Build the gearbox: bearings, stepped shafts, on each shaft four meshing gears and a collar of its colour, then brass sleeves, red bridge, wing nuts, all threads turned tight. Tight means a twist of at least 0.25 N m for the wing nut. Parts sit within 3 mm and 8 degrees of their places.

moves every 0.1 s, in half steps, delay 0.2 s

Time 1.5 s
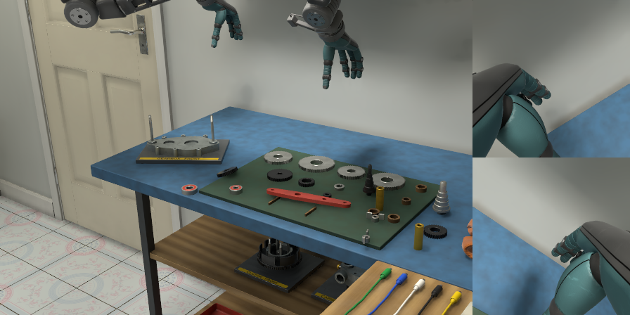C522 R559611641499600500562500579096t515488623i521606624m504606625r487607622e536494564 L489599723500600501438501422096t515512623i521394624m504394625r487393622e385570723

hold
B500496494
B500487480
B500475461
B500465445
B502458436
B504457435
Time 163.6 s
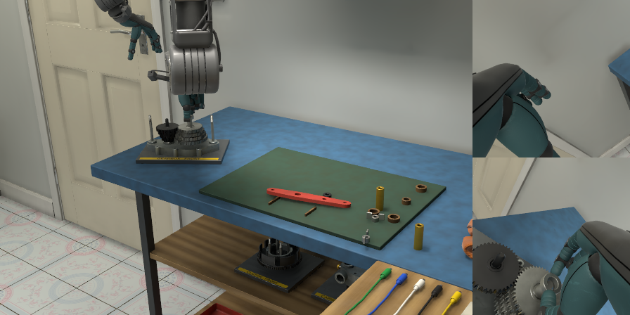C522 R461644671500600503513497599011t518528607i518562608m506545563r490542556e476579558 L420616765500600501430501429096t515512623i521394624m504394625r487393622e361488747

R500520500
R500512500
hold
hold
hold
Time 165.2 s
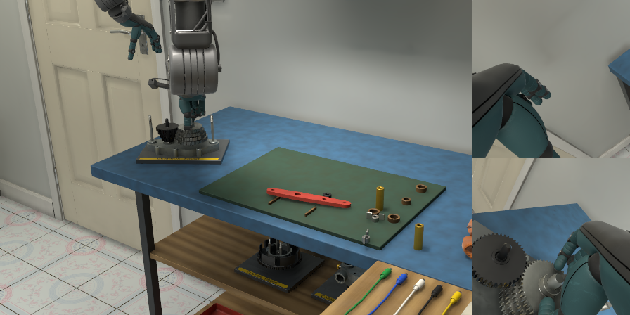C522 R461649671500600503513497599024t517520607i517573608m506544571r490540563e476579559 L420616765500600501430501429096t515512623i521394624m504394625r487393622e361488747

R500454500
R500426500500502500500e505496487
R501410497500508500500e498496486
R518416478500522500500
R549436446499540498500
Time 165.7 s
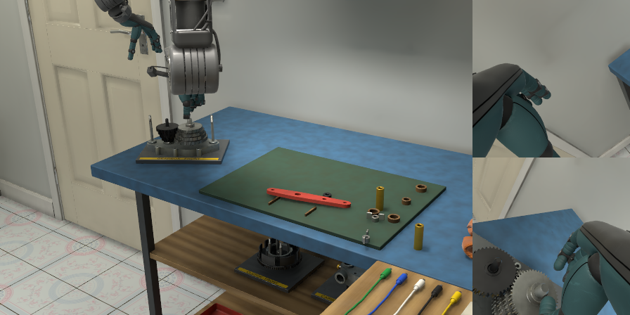C522 R461638671500600503514497599023t516520606i517573608m506544574r490540566e476579557 L420616765500600501430501429096t515512623i521394624m504394625r487393622e361488747

R575470416497554499500
R587500403497560499500
R591522402498560501500
R590530400500560500500e474462437
R592532399499560498500e476464445
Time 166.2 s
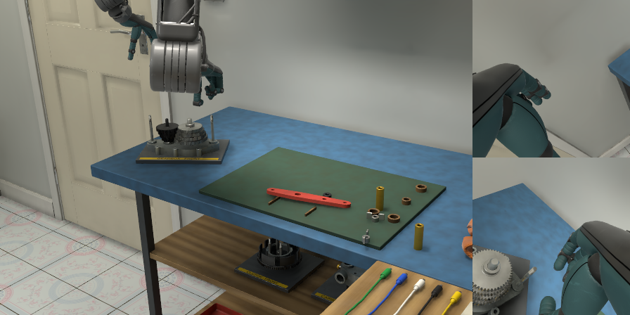C522 R476628655501600502551498586023t516520606i517573608m506544574r490540566e469573543 L420616765500600501430501429096t515512623i521394624m504394625r487393622e361488747

R590530400499560498500e475468457
R591530402499560498500e473472466
R591530402499560498500e474476477
R590532400497560499500e475482485
R590530400498560501500e477488493
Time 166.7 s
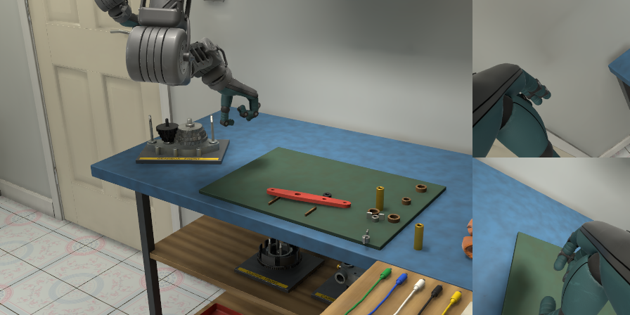C522 R499636630501600501587498550023t516520606i517573608m506544574r490540566e463565530 L420616765500600501430501429096t515512623i521394624m504394625r487393622e361488747

R591530402500560500500e479494499
R588530401500560500500e485500505
R588530401498560501500e491508513
R588530401498560501500e496514520
R590532404499560498500e501520526
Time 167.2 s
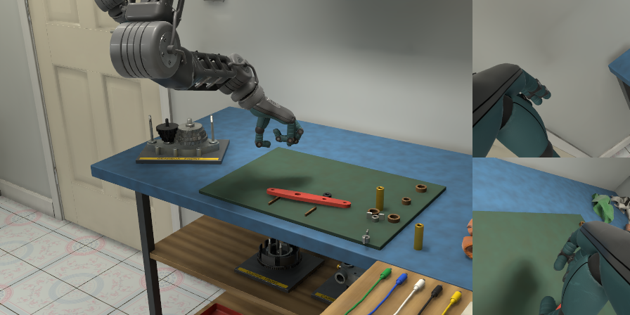C522 R521643605500600501600500500023t516520606i517573608m506544574r490540566e458562528 L420616765500600501430501429096t515512623i521394624m504394625r487393622e361488747

R585536409499558498500e509526533
R568544428500548500500
R538552458500532500500
R513546485498516501500
R501524497498506501500
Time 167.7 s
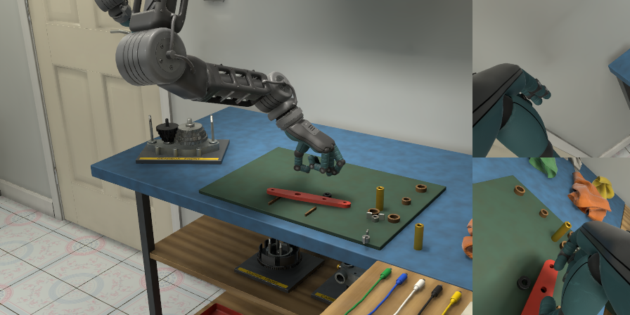C522 R541653583500600501589500454023t516520606i517573608m506544574r490540566e459567534 L420616765500600501430501429096t515512623i521394624m504394625r487393622e361488747

hold
R500500500
hold
R502504504t501504500i500496499
R512516512t500503500i500497499m500500499
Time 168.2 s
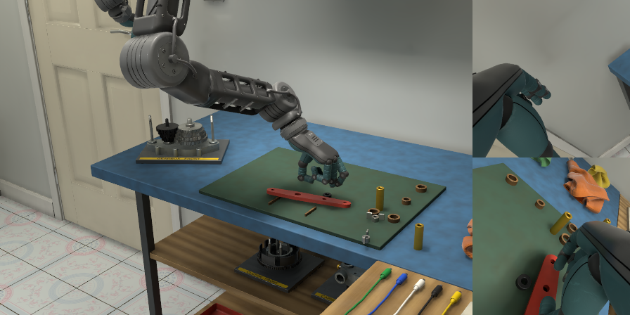C522 R542658582499600500587500450023t516520606i517573608m506544574r490540566e460569538 L420616765500600501430501429096t515512623i521394624m504394625r487393622e361488747

R519532522501500497500t501503500i500497500m499500500
R517538523t500501500i500499500m500500499
R511536515t500501500m500500501
R507532506i500498499m501500500
R504528503t500499500i500500501m500500501
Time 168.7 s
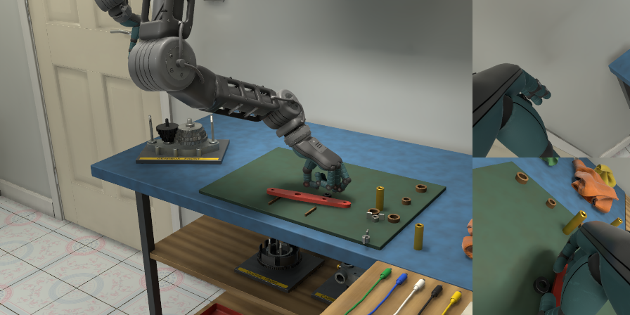C522 R545664586501600500587500450018t517524606i517570608m506544574r490540566e463572543 L420616765500600501430501429096t515512623i521394624m504394625r487393622e361488747

R498518501t501500500i500500501
Rt501500500i500501500
Rt500501500
R498504501i500501501
hold
Rt500505501i500496501
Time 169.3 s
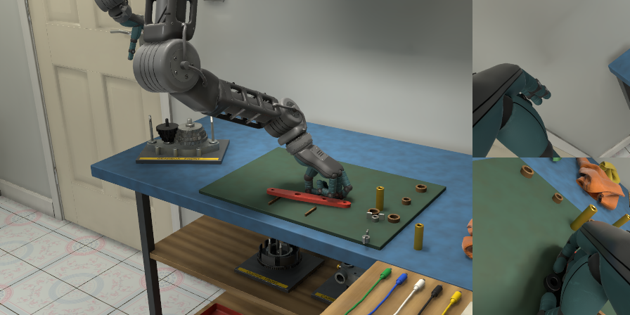C522 R546668586501600500587499450017t517524606i517569607m506544575r490540566e465574546 L420616765500600501430501429096t515512623i521394624m504394625r487393622e361488747

hold
Ri501496500
Rt501503500i501495500
hold
Rt501497500i500496500
Ri500496500
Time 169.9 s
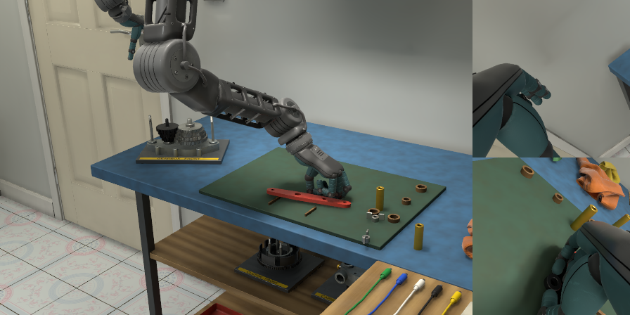C522 R546668586501600500587500450010t517529606i518565607m506544575r490540566e465574546 L420616765500600501430501429096t515512623i521394624m504394625r487393622e361488747

Ri500496500
Ri500496501
Ri500496501
Ri500496500
Ri501495500
Ri501495500
hold
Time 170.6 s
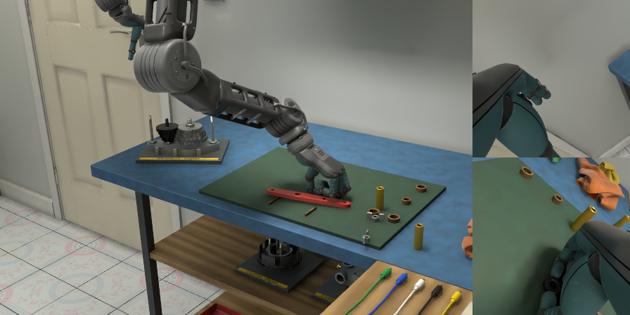C522 R546668586501600500587499450011t517526606i518560608m506544575r490540566e465574546 L420616765500600501430501429096t515512623i521394624m504394625r487393622e361488747

Rt500501500i500499500
Rt500504499i500498498m500500498r500500499
Rt500505499i500496498m500500497r500500497
Rm500500497
Rt500503499i501495498m500500497r500500497
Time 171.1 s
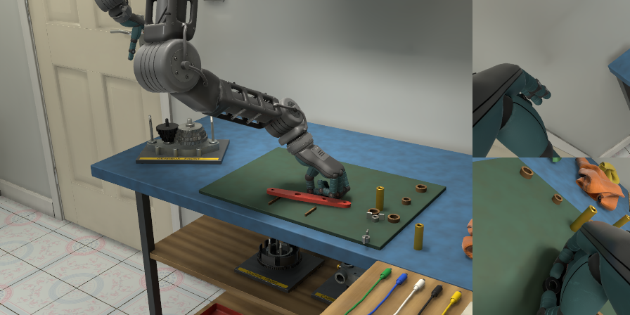C522 R546668586501600500587499450009t517527606i518558607m506544574r490540565e465574546 L420616765500600501430501429096t515512623i521394624m504394625r487393622e361488747

Rm500500497r500500497
Rm500500497
Rm500500497r500500497
hold
R496500500m500500497r500501497e506498495
R496474500499498503500
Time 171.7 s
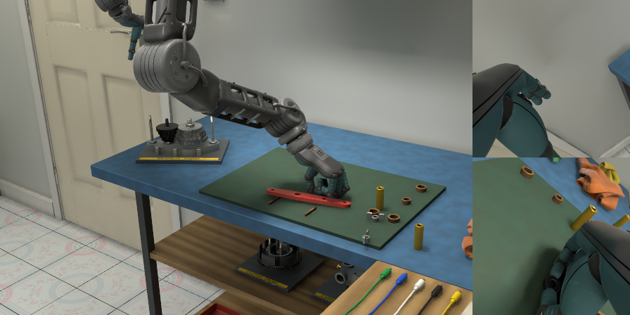C522 R546668586501600500587499450007t518529606i518559608m506544568r490540560e465574546 L420616765500600501430501429096t515512623i521394624m504394625r487393622e361488747

R493444503498494501500i501494498m500500497r500501498
R476420520500478500500
R450416544500460500500
R423432566500450500500m500501498r500501499e480462443
R409452579500448500500
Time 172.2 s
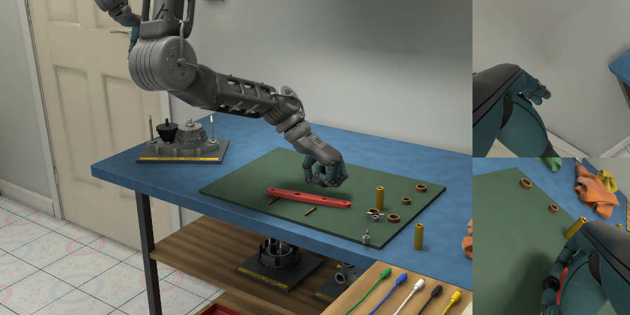C522 R544659588501600500590499456007t518529607i518559608m506544564r490541557e463571540 L420616765500600501430501429096t515512623i521394624m504394625r487393622e361488747

R403466584500446500500
R399472586500446500500
R399474586503448501500e497488484
R402474587503448501500e504494489
R402474587501448502500e507500497
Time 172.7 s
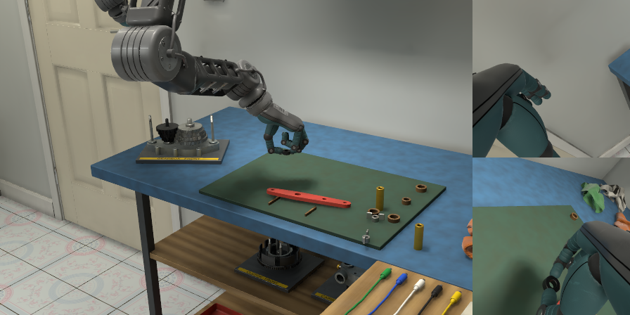C522 R522646607501600500600499499008t518529607i518559608m506545562r490542556e458564531 L420616765500600501430501429096t515512623i521394624m504394625r487393622e361488747

R401474585500448500500e506504504
R402474587500448500500e507508510
R401474585501448502500e508514516
R402474587501448502500e509520524
R401474585503448501500e512524530
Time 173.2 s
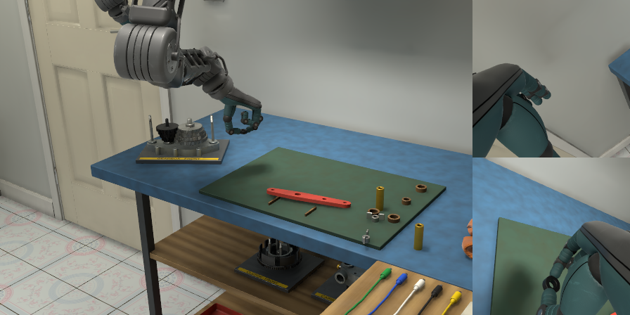C522 R497639628501600500590499543008t518529607i518559608m506545562r490542556e459564531 L420616765500600501430501429096t515512623i521394624m504394625r487393622e361488747

R401474585503448501500
R401476585501448502500
R402474587501448502500
R402476587501448502500
R402482587501448502500
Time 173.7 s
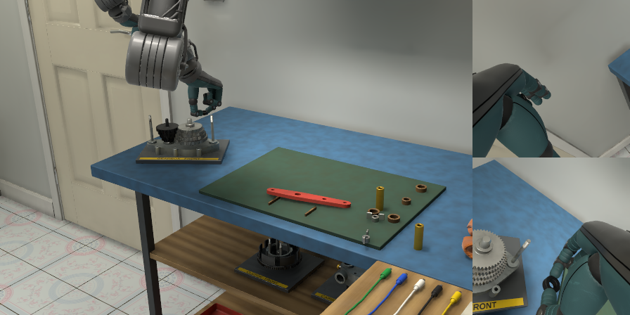C522 R472632650501600501562499578008t518529607i518559608m506545562r490542556e460570539 L420616765500600501430501429096t515512623i521394624m504394625r487393622e361488747

R404496583501448502500e519530577
R425528566501454502500
R450560544501462502500
R476572520499478503500
R492562506
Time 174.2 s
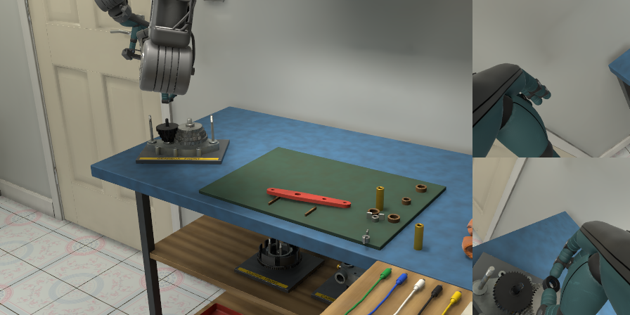C522 R448630670500600502522498597008t518529607i518559608m506545562r490542556e463577557 L420616765500600501430501429096t515512623i521394624m504394625r487393622e361488747

R502538499
hold
hold
hold
hold
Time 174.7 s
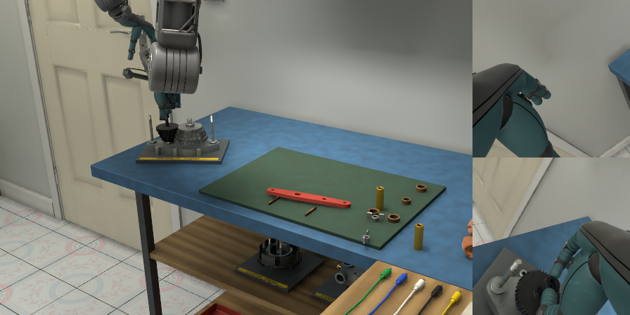C522 R445642673499600502513499599008t518529607i518559608m506545562r490542556e466579561 L420616765500600501430501429096t515512623i521394624m504394625r487393622e361488747

R504502503505500497500
R504504505509500496500
hold
R501502502
R501504502
R501512502
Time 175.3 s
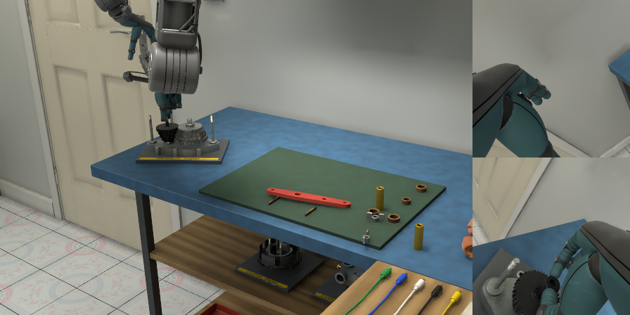C522 R445643673501600505513495599008t518529607i518559608m506545562r490542556e466579560 L420616765500600501430501429096t515512623i521394624m504394625r487393622e361488747

R500520500
R500524500
R501522502
R501518502
R501512502
